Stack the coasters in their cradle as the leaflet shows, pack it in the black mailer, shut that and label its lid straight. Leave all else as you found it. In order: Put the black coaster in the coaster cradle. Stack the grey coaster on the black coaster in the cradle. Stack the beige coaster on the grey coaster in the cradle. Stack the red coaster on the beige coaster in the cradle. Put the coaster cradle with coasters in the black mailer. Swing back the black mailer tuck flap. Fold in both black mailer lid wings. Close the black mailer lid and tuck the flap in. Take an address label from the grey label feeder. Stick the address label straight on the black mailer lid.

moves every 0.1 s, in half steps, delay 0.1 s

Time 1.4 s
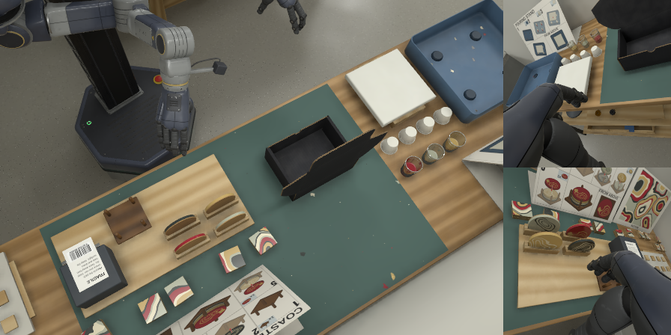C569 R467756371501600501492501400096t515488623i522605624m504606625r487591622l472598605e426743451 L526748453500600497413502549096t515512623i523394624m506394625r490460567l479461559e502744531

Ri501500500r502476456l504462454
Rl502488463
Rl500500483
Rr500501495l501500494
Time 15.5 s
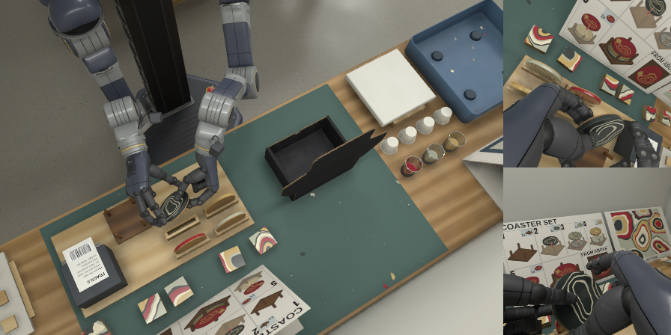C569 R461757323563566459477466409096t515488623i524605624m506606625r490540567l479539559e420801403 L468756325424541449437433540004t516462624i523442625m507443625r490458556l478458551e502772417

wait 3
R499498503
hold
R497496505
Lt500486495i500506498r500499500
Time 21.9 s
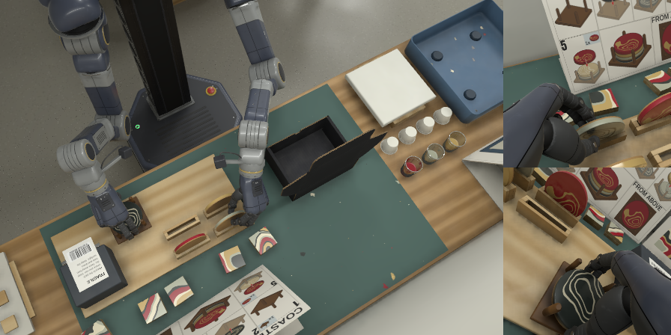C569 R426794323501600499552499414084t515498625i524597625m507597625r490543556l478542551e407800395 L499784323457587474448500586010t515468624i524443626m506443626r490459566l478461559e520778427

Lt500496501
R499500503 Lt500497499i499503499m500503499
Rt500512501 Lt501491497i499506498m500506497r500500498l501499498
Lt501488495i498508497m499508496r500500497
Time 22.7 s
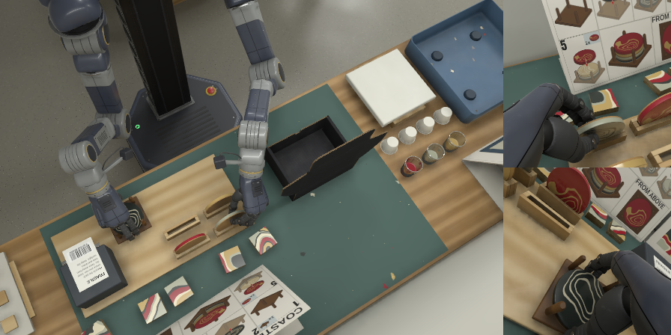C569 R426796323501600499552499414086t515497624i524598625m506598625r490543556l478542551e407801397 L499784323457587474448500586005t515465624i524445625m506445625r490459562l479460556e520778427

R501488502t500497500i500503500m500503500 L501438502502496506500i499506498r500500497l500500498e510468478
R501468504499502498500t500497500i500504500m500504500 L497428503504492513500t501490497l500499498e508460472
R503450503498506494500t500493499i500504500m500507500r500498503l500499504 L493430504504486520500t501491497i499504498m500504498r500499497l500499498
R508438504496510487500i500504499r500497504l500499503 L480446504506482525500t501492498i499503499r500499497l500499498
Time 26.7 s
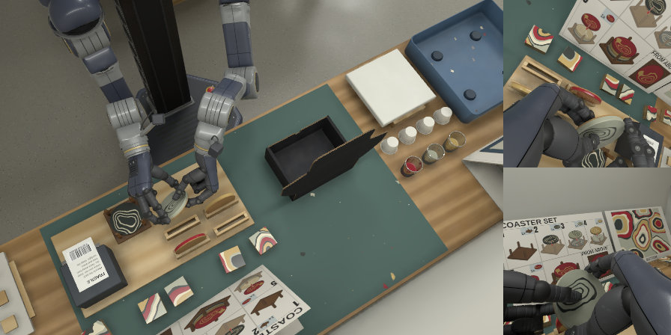C569 R461758323562567459476465409083t515499625i524598627m506597625r490540561l479540555e419802403 L467756325424542450437433540006t516466624i524444626m506444625r490458560l478460554e501772417

R499512503t502528500i499489502m500484499r500501497l500501498 L501512504t500504500i500496500m500496500
R496514499t501527500l500501498 L504510505t500505500i500495500m500495500
R491514497t501526500 L507504508t500510500i500488500m500489500r500500502l501500502
R477512493501498502500m500485499r500501499l500501499 L516494512497502499500t500507500
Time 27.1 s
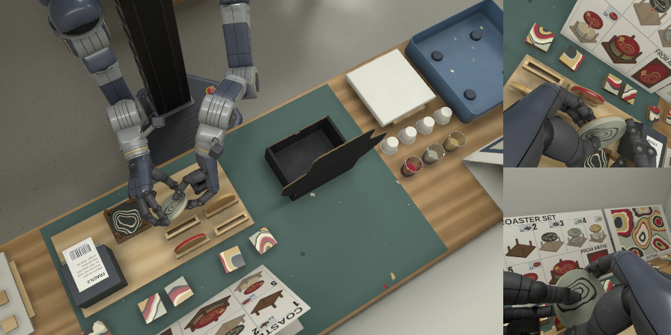C569 R461760323562567459476465409084t515499625i523598627m506597625r490541558l479541552e417803405 L468759326424542450437433540016t516470624i523439626m506440625r490458560l477460555e502774418

R465508488502494506500i499489502r500501499l500501499 L524486516498504494500e521496502
R458506494505490515500 L528486516498510486500m501497500r500500502l500500502
R458504505505484524500 L525490513495516478500t499500500r500500502
R457500511506480525500i500490502r499501499 L524496511494518475500r500500502
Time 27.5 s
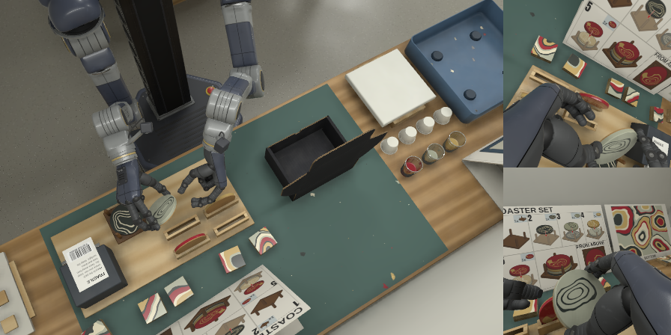C569 R453763321559573464485466407084t515499625i523598626m506597625r490542557l478542551e416803404 L473757329425546453434439545030t516476624i523430626m506431625r490458563l478460557e505773418

R456500514506478527500 L526500511491520471500l501500501
R457502515507478529500 L524502509491522471500r500501501
R459504515508480531500 L524502509493522471500
R464508511507480529500 L524504509493522471500r500501501l500501501
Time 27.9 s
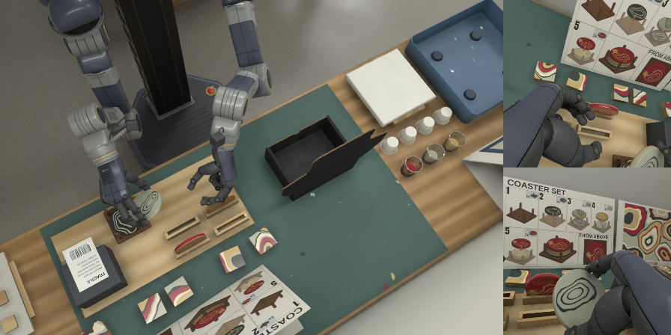C569 R443764325547585477507470405084t515499625i524599627m506597625r490542556l478542551e415799395 L478758331429560462431457558031t515476624i523430626m507430625r490459565l479460559e510773419

R466514506507478529500 L524510511493522471500
R469524501507478529500 L524518511493520471500
R472532496507478529500 L522522510493520471500r500500501
R473536494507478529500 L524524509493522471500l501500500
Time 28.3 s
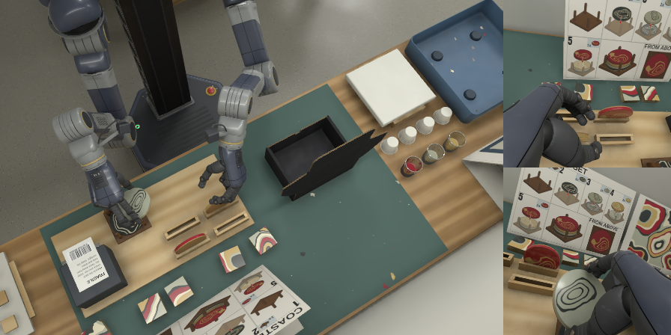C569 R435769325529595488528480406084t515499625i524599627m506597625r490542556l478542551e412796387 L484762332439573469434476571031t515476624i523430626m507430625r490460566l478461560e515773421

R475536493507480529500 L523526512493522471500
R475534495507480529500 L523526512493520471500
R478532496506480527500 L522524510494518473500
R482524495504486520500 L515518508494514481500
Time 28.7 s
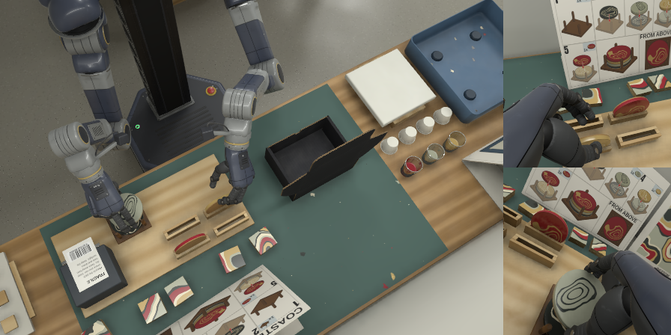C569 R428778324509600497546493412084t515499625i524599627m506597625r490542556l478542551e409795385 L490768334452584473443494582031t515476624i523430626m507430625r490460566l479461560e519776425

R489514497502492512500 L511512507496510489500
R496506501500496506500
L501500504499502498500
R501498502500500500500
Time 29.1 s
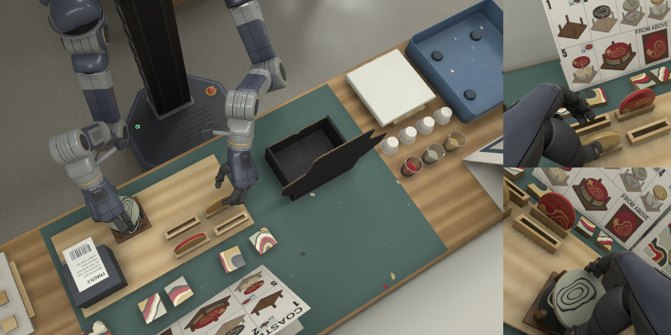C569 R426781323500600499552499414084t515499625i524599627m506597625r490542556l478542551e407795384 L492771335457587474448500586031t515476624i523430626m507430625r490460566l479461560e521778427

hold
Lt500496500i500505500m500504500
R501504502499500498500 L501506502t500495500i500506500m500505500
R501510502499500496500 L501516502t500495500i500506500m500505500
R499518503501500496500 L501530502t500496500i500507500m500505500
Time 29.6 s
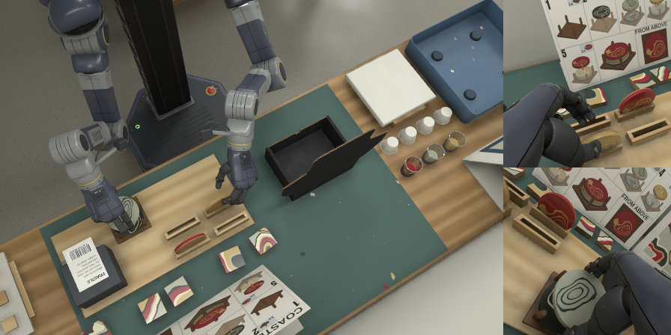C569 R426782323501600499552498414084t515499625i524599627m506597625r490542556l478542551e407795386 L492772335457587475449500586023t515472624i523435626m507434625r490460566l479461560e521779428

R499526503501500496500 L501540502t500496500i500506500m500505500
R499532503 L501546504t500496500i500507499m500505500e500522521
R499534503 L501542504t500496500m500505500e502518520
R501534502 L501530502t500496500m500505500
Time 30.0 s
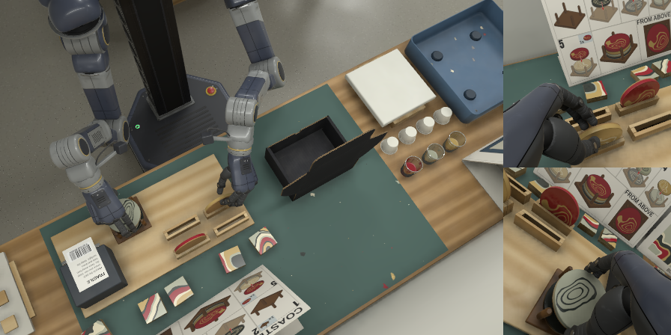C569 R425787323504600499552498414084t515499625i524599627m506597625r490542556l478542551e407798390 L492780335457587475449500586013t515468624i523442626m507440625r490460566l479461560e520782432

R501530502 L501518502t500496500
R501520504 L501508502t500496499i500501500m500502499
R501510502 Lt501488496i499506498m499505497r500500497l500500498
R501502502 Lt502482492i498509496m499508495
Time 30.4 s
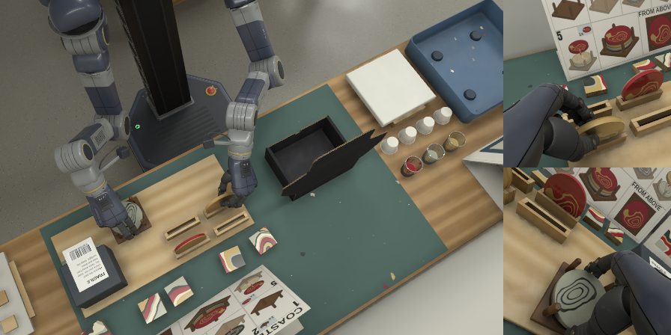C569 R425794323504600499552498414084t515499625i524599627m506597625r490542556l478542551e406800395 L492784335457587474449500586007t515465625i523444625m507443626r490460566l479461560e520784434

Lt501485495i498508497m499507497r500500497l501500497
Li499508497m500507497r500500497
Rt500526500i499489502r500501500 Lt502485495i499509497m500508497r500500497l501499497
Rt500520501i499492502m500488500 L499498503r500500497
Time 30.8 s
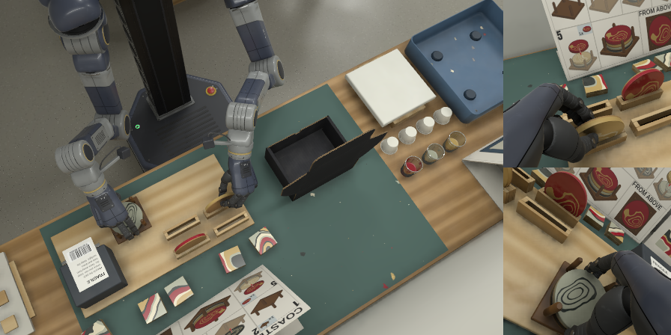C569 R426794323504600499552497414084t515499625i524599627m506597625r490542556l478542551e406800395 L492785335457587474449500586004t515463624i523444625m506444625r490460563l479461557e520784434

Rt500507501i500497501m500496500r500500499 L499488503t501486495i498508497m499507497r500500497l500500498
Rt500499500i500501500m500501500r500499500 L499476503t501487496i498507498m499506498r500499497l500500498
R501496502t500498500i500502499m500502500 L501456502501498502500t501489497m499505498l500500498
R501490502t500498500m500504500 L501438502502496506500i499506498r500499498l500499498
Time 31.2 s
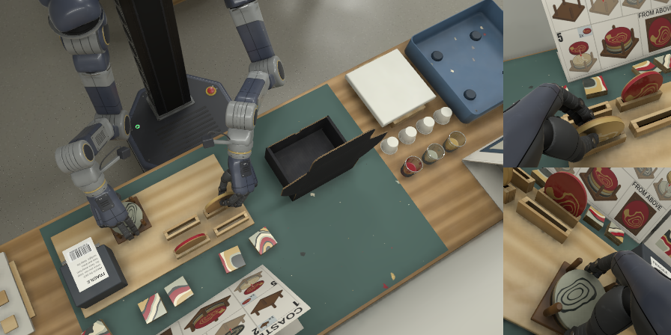C569 R426794323504600499552497414086t515497625i524599626m506597625r490542556l478542551e406801395 L492782335457587474449500586004t515464624i523445625m507444625r490460559l479460554e520783433

R501472504499502498500t500498500m500504500 L499428503502490514500t501490497m499504498r500499498
R501452504498504494500t500493499i500505499m500507500r500500503l500499504 L494430500504486520500t501492497i500504498l500499499
R506440505496510487500i500508498r500499504l500499503 L484446496506482525500t501493498m500503499r500499499l500499499
R510436505496516480500r500499507l501498506 L477466493507478529500r499499499
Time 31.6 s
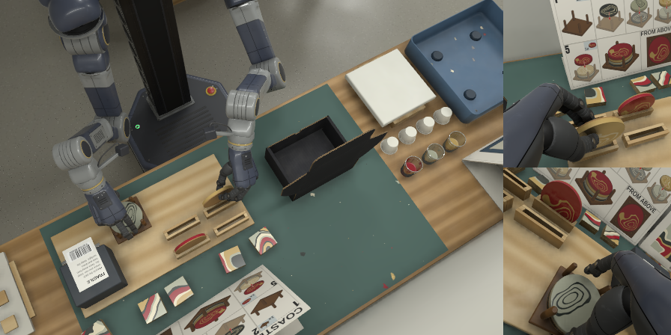C569 R426789323506600499550496414092t515493624i523598627m506603625r490542557l478541552e407799392 L491768335451583473443493582005t515464624i523445625m506444625r490458557l478459552e520777426

R512436505495518476500l500499503 L472480490507478529500t501492498
R514438506494520473500t500499500r500499504l500500503 L469486489507478529500m500504498
R514442506493522471500i500501500r500500502l500500502 L470488490507478529500r500499500
R515442508494522473500r500500502 L468488491505478530500
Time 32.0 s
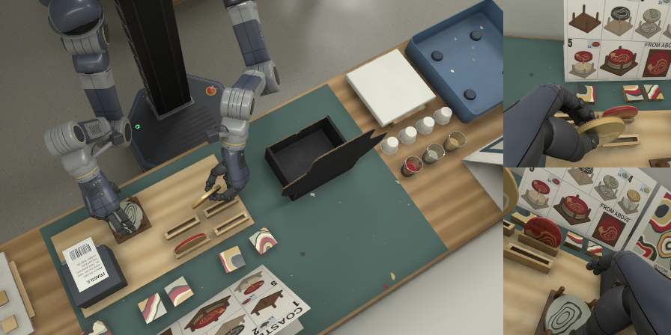C569 R429775324523597492536484408096t515488623i523605625m506606625r490540564l478540557e409796387 L484762332438572468434474571005t515465624i524445625m507444626r490458556l478458551e515774421

R517442507494522473500r500500502 L467488489505478530500
R523446507493520471500l501500501 L467488489507480529500
R532456509491520471500 L468488491507480529500
R541464512492522473500 L468488491507478529500e481494491
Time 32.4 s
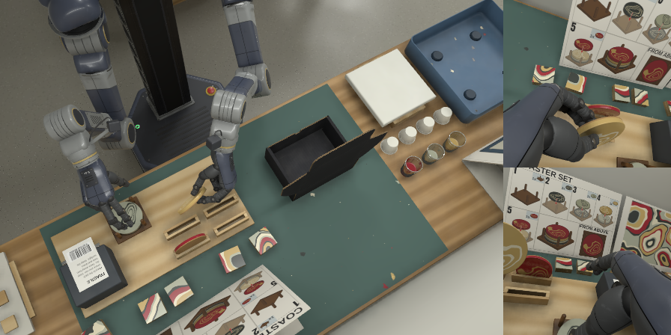C569 R434762324541589482516474405096t515488623i523604625m506606625r490540566l478540559e413795386 L477760329429559461431456557005t515465624i524445625m507444625r490457556l478458551e509773419

R548470514494522473500 L468488491507478529500
R555472514494520473500 L470488492504480528500
R557474514494520473500 L477492494505486522500
R554476513494520473500 L485496498504490513500
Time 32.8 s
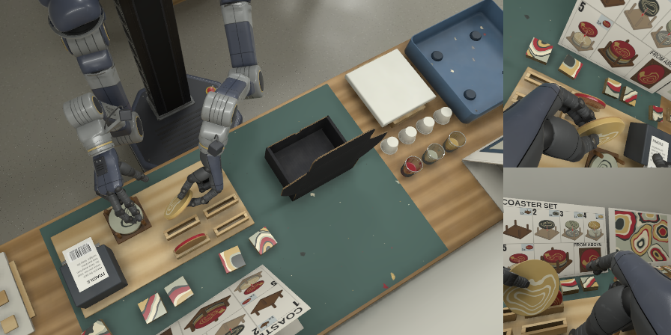C569 R445755326555578470494467406096t515488623i523604625m506606625r490540566l479540559e417797392 L469757326425545452435438544005t515465624i524445625m507444625r490457556l478458551e504772417

R550490507494516479500 L494496500
R546504498496510487500
R539518490498506492500 L501498502498500501500
R531526486
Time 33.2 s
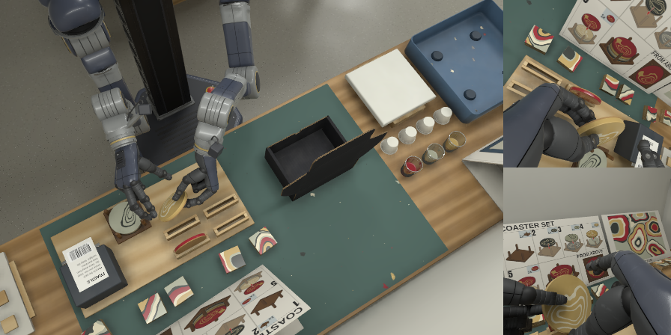C569 R456752326562567460478466409096t515488623i523604625m506606625r490540566l479540559e420800399 L467756325424542449437433539005t515465624i524445625m507444625r490457556l478458551e502771417

R524524488500500500500
R514514491
R508506498
hold
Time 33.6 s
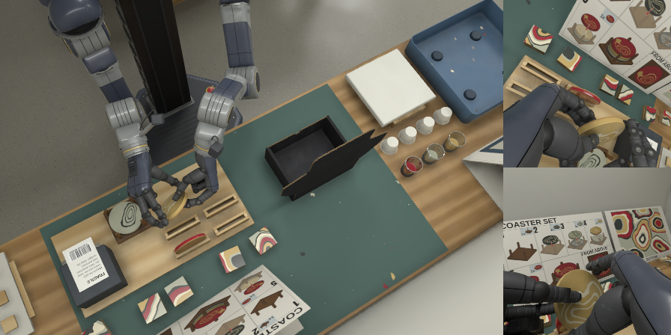C569 R461757323562566459476466409096t515488623i523604625m506606625r490540566l479540559e419802403 L467756325424541449437433540005t515465624i524445625m507444625r490457556l478458551e502772417

hold
R499498503
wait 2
R499498503499500498500t500508502i500495501m500492500
R497498503498498494500t500511502i500495501m500489500
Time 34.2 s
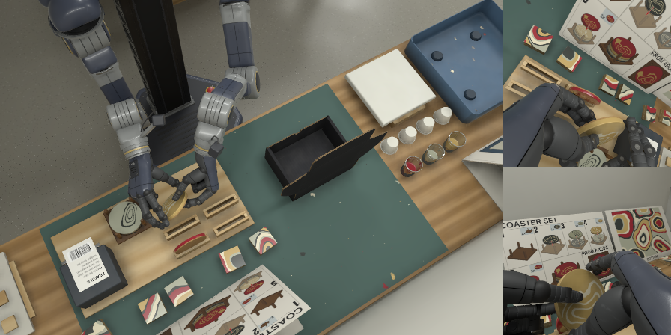C569 R462758323563566459476466409096t515488623i523604625m506606625r490540566l479540559e419802403 L467756325424541449437433540005t515465624i524445625m507444625r490457556l478458551e502772417

R497498503498498494500t500507501m500495500
R497498503496500495500i501505499m500496500 Lm499502499
Rt500511502i500499500m500495500r500500499l500500499
Rt500526503i500492502m500488500r500500497l500500497
